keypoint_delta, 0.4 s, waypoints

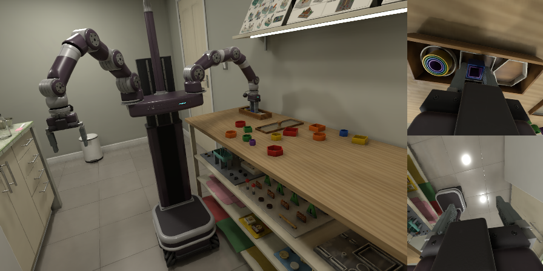R -546 288 833, 0 100 0, -93 0 -37, 94. L 336 443 1694, -1 100 0, 41 0 -91, 40. Base. Camera 478, -3 33 94, 100 10 0

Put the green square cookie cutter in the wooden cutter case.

R500500500 L500481498 B500500500
